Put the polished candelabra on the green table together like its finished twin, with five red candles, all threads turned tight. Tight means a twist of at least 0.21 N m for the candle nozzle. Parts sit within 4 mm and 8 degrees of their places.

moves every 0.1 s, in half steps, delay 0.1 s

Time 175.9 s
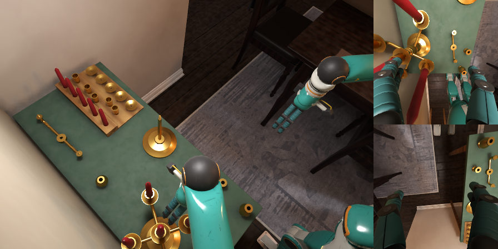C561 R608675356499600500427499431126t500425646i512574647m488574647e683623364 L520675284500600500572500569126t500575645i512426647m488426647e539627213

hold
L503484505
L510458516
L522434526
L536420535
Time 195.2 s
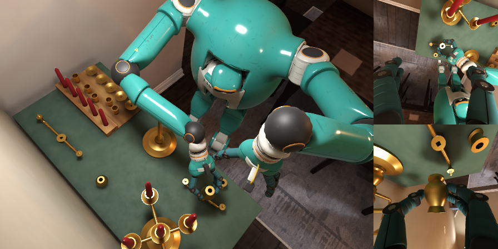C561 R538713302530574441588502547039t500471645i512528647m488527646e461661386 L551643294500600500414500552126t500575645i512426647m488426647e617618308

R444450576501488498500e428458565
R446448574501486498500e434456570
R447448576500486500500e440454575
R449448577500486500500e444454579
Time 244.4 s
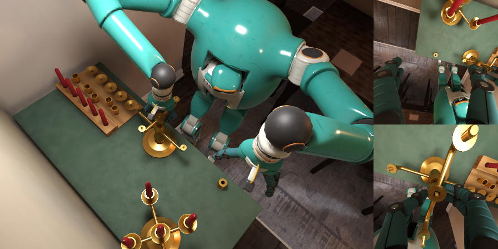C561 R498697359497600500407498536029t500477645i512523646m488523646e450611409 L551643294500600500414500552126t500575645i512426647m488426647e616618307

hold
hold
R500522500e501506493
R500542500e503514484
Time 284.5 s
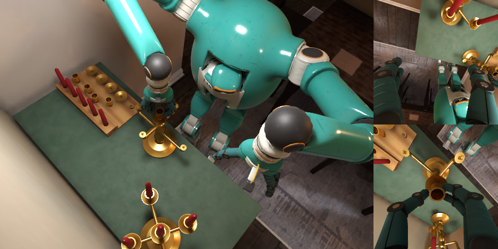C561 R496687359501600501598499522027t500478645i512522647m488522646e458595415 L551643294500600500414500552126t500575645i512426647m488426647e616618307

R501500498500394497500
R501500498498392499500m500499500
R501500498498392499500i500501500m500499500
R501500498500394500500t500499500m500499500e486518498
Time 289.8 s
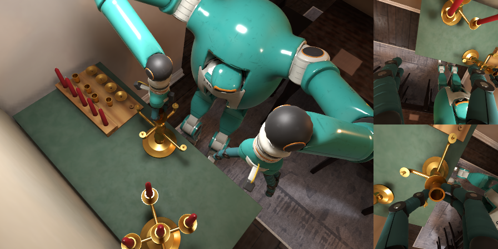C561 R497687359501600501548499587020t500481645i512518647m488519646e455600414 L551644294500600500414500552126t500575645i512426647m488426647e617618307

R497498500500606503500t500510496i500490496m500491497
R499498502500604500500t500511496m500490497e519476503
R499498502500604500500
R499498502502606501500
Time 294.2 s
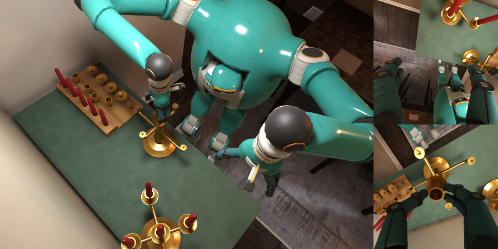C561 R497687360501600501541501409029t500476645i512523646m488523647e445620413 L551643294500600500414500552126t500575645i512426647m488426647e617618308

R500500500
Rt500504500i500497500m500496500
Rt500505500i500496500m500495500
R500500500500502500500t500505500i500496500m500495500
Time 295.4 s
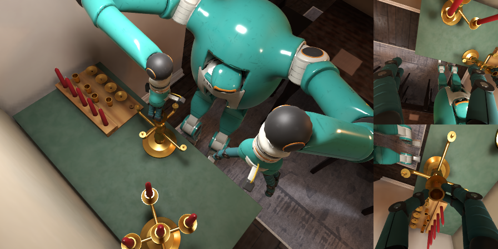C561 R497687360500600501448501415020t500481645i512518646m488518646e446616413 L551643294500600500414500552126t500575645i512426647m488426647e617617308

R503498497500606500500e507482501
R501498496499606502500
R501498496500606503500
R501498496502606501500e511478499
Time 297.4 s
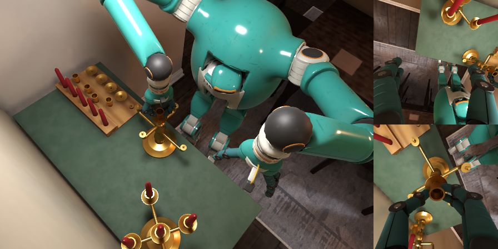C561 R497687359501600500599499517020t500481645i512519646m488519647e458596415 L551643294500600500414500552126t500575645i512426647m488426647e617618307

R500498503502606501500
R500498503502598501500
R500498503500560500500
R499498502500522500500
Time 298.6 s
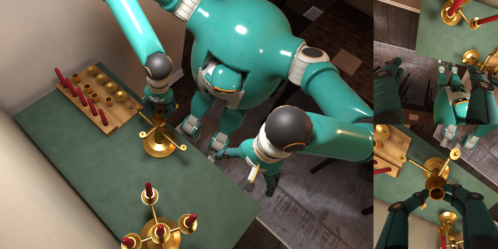C561 R497686359501600500600499506026t500479646i512522647m488521647e459594415 L551643294500600500414500552126t500575645i512426647m488426647e617618308

R501500498500394500500
R501500498500394500500t500499500i500501500m500502500
R501502498500394497500t500499500i500499500m500501500e483522499
R501502498500392497500t500499500i500499500
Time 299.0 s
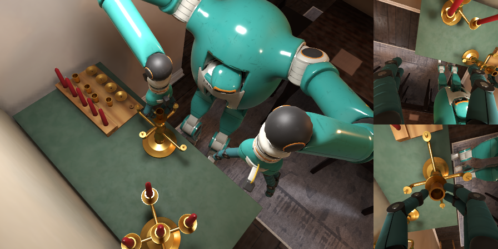C561 R497687359501600501565499576029t500477646i512523647m488523647e454600414 L551643294500600500414500552126t500575645i512426647m488426647e617618308

R501500498498392499500
R501502498498394499500
R503498500498394499500e491516498
R502500501500392500500
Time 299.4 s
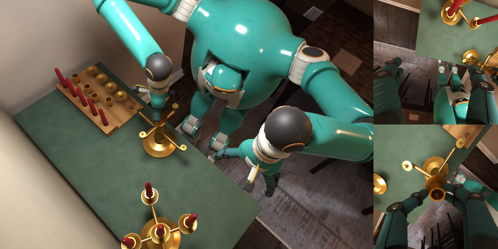C561 R497687359501600500490500599030t500476646i512523647m488523647e452604414 L551643294500600500414500552126t500575645i512426647m488426647e617617308

R502500501500392500500
R502500501500394497500e491518498
R502500501500394497500
R502500501498394499500
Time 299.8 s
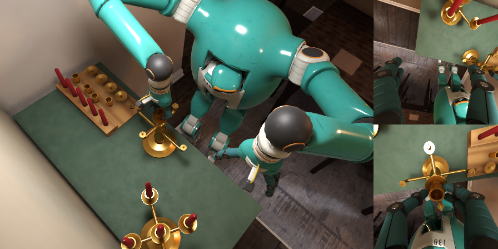C561 R497687359501600501421500561030t500476646i512523647m488523647e449609414 L551643294500600500414500552126t500575645i512426647m488426647e617618308

R502500501498394499500e492514501
R502500501500394500500
R500500500498392499500
R499500502500392497500e492518501
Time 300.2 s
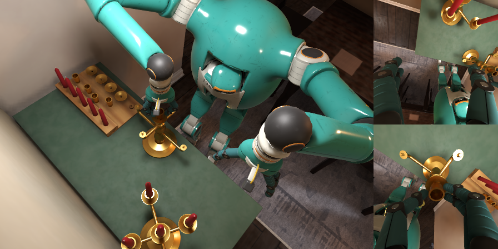C561 R498687359501600500401501485030t500476646i512523647m488523647e447613413 L551643294500600500414500552126t500575645i512426647m488426647e617618308

R499500502501394498500
R502500501500394500500
R500502503498392499500e494514500
R499500502500392497500
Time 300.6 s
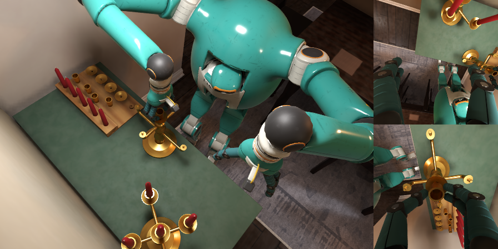C561 R498687360501600500442501418030t500476646i512523647m488523647e446616413 L551643294500600500414500552126t500575645i512426647m488426647e617618308

R497500500501394498500
R497500500500402500500e496512499
R500500500498438499500
hold
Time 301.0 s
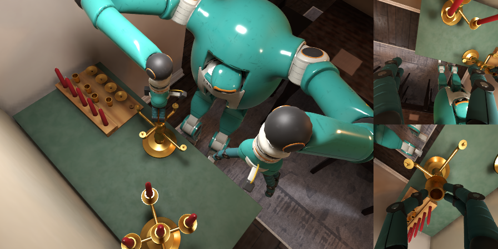C561 R497686360501600500505500400030t500476646i512523647m488523647e445618413 L551643294500600500414500552126t500575645i512426647m488426647e617617308

R500500500500496500500
hold
hold
Rt500505500i500496500m500495500
Rt500506500i500495500m500494500
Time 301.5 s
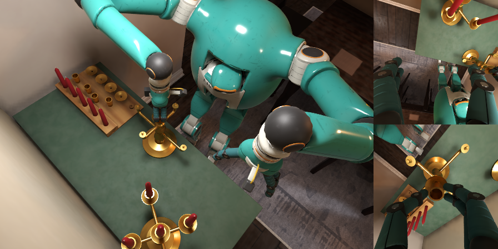C561 R497686360501600500507500400029t500477646i512523647m488523647e445619413 L551643294500600500414500552126t500575645i512426647m488426647e617617308

Rt500506500i500495500m500494500
Rt500500499i500498500m500494500
Rt500513495i500491497m500490496
Rt500526488i500481493m500481492
R500500500500508500500t500530485i500478491m500478490
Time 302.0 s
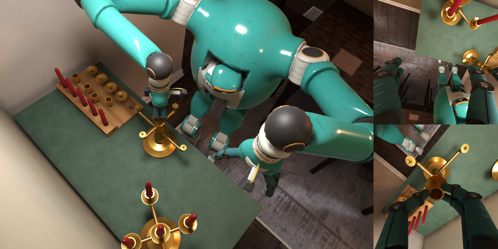C561 R497687360501600500507500400020t500480645i512518646m488517647e445619413 L551643294500600500414500552126t500575645i512426647m488426647e617617308

R500500500500542500500t500525489i500483493m500483493
R501500498502580501500t500524489
R501500498502598501500e506484500
R501500498500600500500
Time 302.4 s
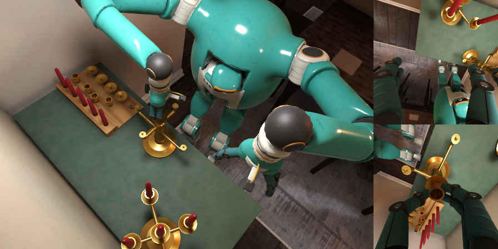C561 R497687360501600501458501409019t500481645i512518646m488517647e446617413 L551643294500600500414500552126t500575645i512426647m488426647e617618308

R501500498500600500500t500525488i500482493m500482492e506484502
R501500498502600501500t500528485i500480491m500479490
R501498498500600503500t500529485i500479491
R501498498500600503500m500478491e507482501
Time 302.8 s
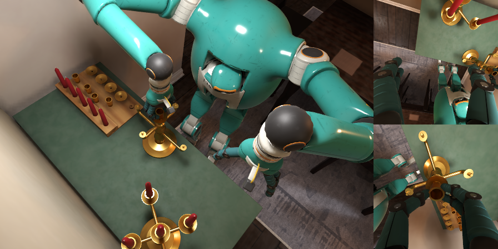C561 R498687360501600500407501463019t500481645i512518646m488517646e447614413 L551643294500600500414500552126t500575645i512426647m488426647e617618308

R498498499502600501500i500478490m500478490
R498498499500602500500e507482504
R498498499499602502500t500530484
R498498499502600501500t500531483i500476489m500476489e509480502
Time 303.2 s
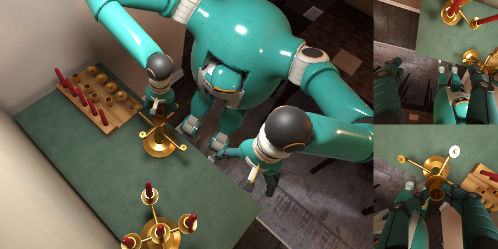C561 R498687360501600500407501537019t500481645i512517646m488517646e448610414 L551643294500600500414500552126t500575645i512426647m488426647e617618308

R498498499502600501500t500532483
R498498499502600501500
R497498500500600503500e510478503
R497498500500598503500
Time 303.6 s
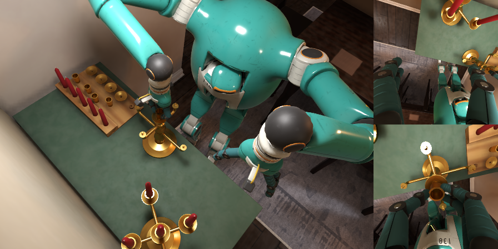C561 R497687359501600500458500591019t500482645i512517646m488517646e451606414 L551643294500600500414500552126t500575645i512426647m488426647e617618307

R499498502502582501500
R499498502500564500500
R499498502500556500500e510488501
R499498502502554501500
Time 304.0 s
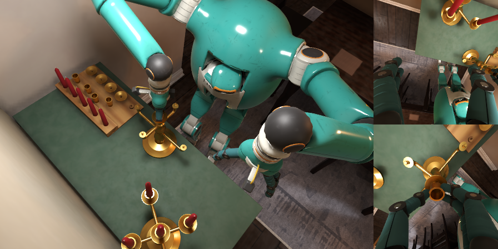C561 R497687359501600500510500600019t500482645i512517646m488517646e452603414 L551643294500600500414500552126t500575645i512426647m488426647e617618308

R500498500502554501500
R500498500500554500500
R502498501500554500500
R502498501500552500500e510486501
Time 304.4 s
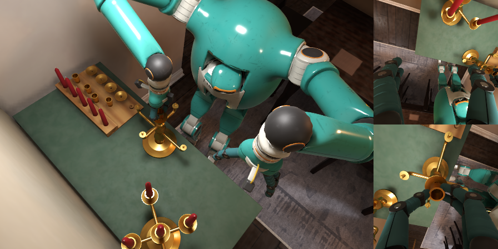C561 R497687359501600500548499588018t500482645i512517646m488518647e453602414 L551643294500600500414500552126t500575645i512426647m488426647e617618308

R502498501500540500500
R502498501500526500500t500531483m500474488
R502498501500520500500
R503498500500518500500
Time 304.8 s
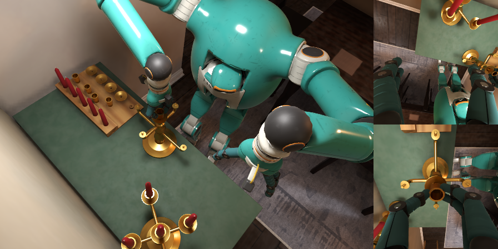C561 R497687359501600500567499574018t500482645i512516646m488518647e454600415 L551643294500600500414500552126t500575645i512426647m488426647e617617308

R503498500500518500500
R501498498500520500500
R501498498500520500500
R501498498500518500500
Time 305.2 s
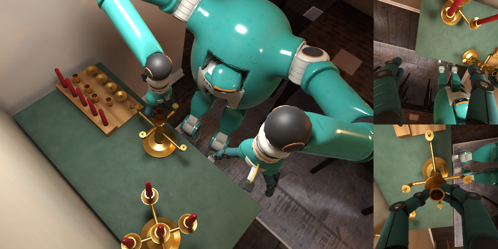C561 R497687360501600500576499564018t500482645i512516646m488518647e455599415 L551643294500600500414500552126t500575645i512426647m488426647e617617308

R501498498500518500500
R500500500500498500500
hold
hold
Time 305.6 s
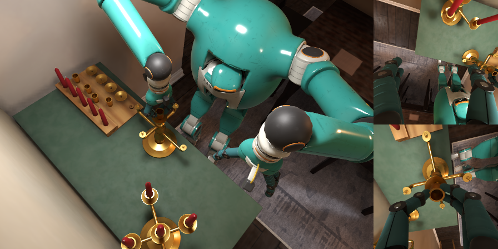C561 R497687360501600500578499563018t500482645i512516646m488518647e455599415 L551643294500600500414500552126t500575645i512426647m488426647e617617308

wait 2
Rt500527486i500481491m500477490
Rt500512496i500492497m500490497
Rt500499500i500501500m500501500
Rt500498500i500502500m500501500
Rt500497500i500502500m500502500
Rt500497500i500503500m500503500
Rt500490500i500511500m500511500
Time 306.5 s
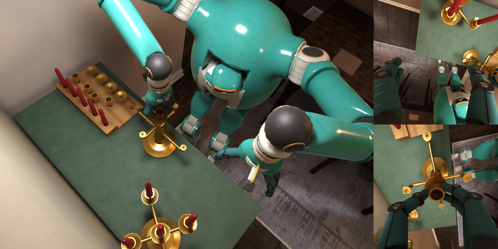C561 R497687360501600500578499563025t500479645i512520646m488521647e455599415 L551643294500600500414500552126t500575645i512426647m488426647e617617308

Rt500482500i500520500m500519499
Rt500483500i500519500m500517499
Ri500512500
Rt500495500m500505500
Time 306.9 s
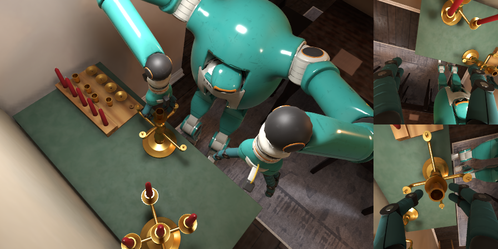C561 R497687360501600500578499563060t500461645i512538647m488538646e455599415 L551643294500600500414500552126t500575645i512426647m488426647e617617308

hold
R500498500
R500482500
R500462500
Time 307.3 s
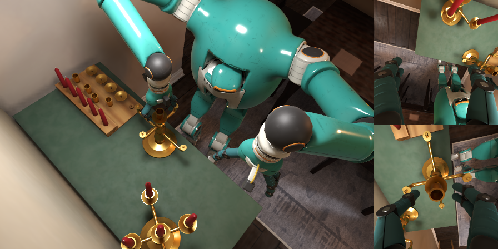C561 R497685360501600500578499563065t500459645i512541647m488541647e455599415 L551643294500600500414500552126t500575645i512426647m488426647e617617308

R490474512500498500500
R477502528500494500500
R461532543501490498500
R449550554501484498500
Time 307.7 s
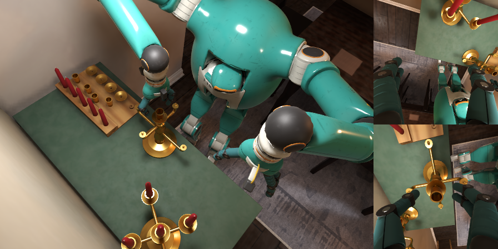C561 R492685365501600500575499566065t500458645i512541647m488541647e451600422 L551643294500600500414500552126t500575645i512426647m488426647e617617308

R446560562500480500500e465532554
R446564562500478500500e468532557
R447566560500474500500
R448568559500472500500
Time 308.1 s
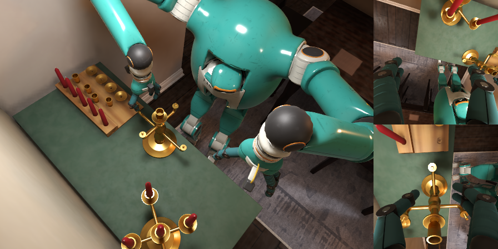C561 R480699378501600501563499578065t500458645i512541647m488541647e443608435 L551644294500600500414500552126t500575645i512426647m488426647e617618308

R448564559500472500500
R450566560500470500500
R450566560500468500500
R450566560502468501500
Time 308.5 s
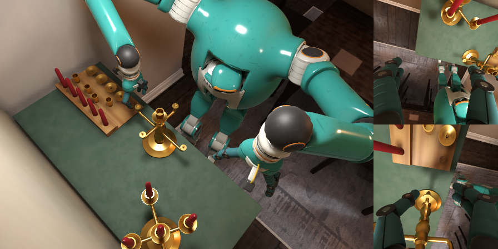C561 R468714391501600501543499590065t500458645i512541647m488541647e438617448 L551643294500600500414500552126t500575645i512426647m488426647e617617308

R450564560502468501500e490544559
R449562561500468500500e496542564
R449562564500470500500e501530558
R449560564500472500500e504528551
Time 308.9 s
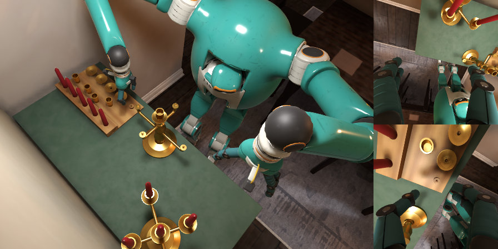C561 R457728405500600502521498598065t500458645i512541647m488541647e437626461 L551644294500600500414500552126t500575645i512426647m488426647e617618308

R458548553500480500500e505520544
R470538542500486500500
R484522523
hold
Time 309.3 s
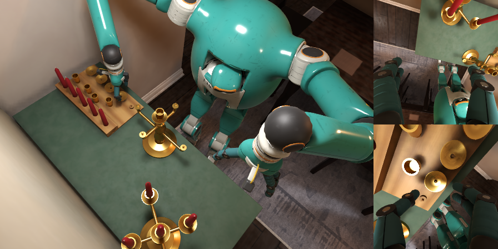C561 R450736414500600502509498600065t500458645i512541647m488541647e438629468 L551643294500600500414500552126t500575645i512426647m488426647e617617308

hold
hold
hold
R494516498
R490532494502498501500
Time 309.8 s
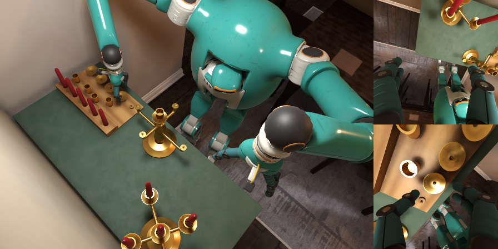C561 R449738414500600502509498600065t500458645i512541647m488541647e438629467 L551643294500600500414500552126t500575645i512426647m488426647e617617308

R493540496
R497538497e488520480
R500524500e495514491
Re501506498
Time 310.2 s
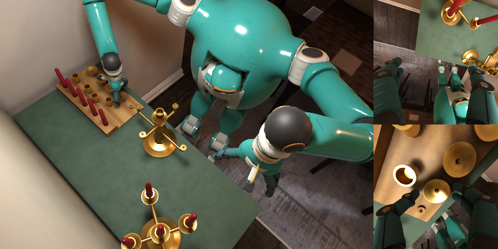C561 R448746413500600503509497600065t500458645i512541647m488541647e436633462 L551644294500600500414500552126t500575645i512426647m488426647e616618307

hold
hold
Rt500504500i500496500m500496500
Rt500505500i500495500m500495500
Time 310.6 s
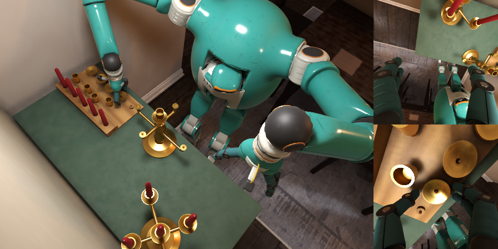C561 R448745413500600503509497600064t500459645i512540647m488541647e436633462 L551643294500600500414500552126t500575645i512426647m488426647e617617308

Rt500505500i500495500m500495500
R500500500t500505500i500495500m500495500
Rt500505500i500495500m500495500
Rt500505500i500495500m500495500
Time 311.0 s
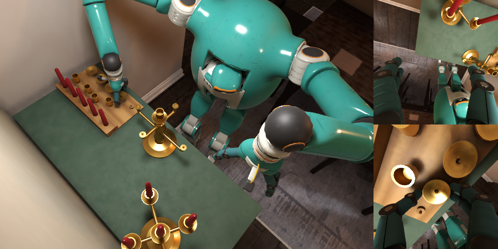C561 R448745413500600503509497600052t500465646i512534647m488534647e436633462 L551643294500600500414500552126t500575645i512426647m488426647e617617308

Rt500502500i500499500m500495500
Rt500502500i500499500m500499500
Rt500504499i500497499m500498499
hold
Rt500505499m500497500
Ri500497500m500497500
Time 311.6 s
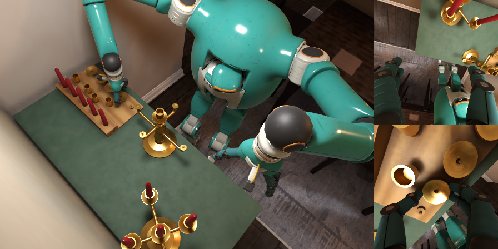C561 R448745413500600503509497600050t500466645i512534646m488533646e436633462 L551643294500600500414500552126t500575645i512426647m488426647e617617308

hold
R500498500
R500488500
R500476500
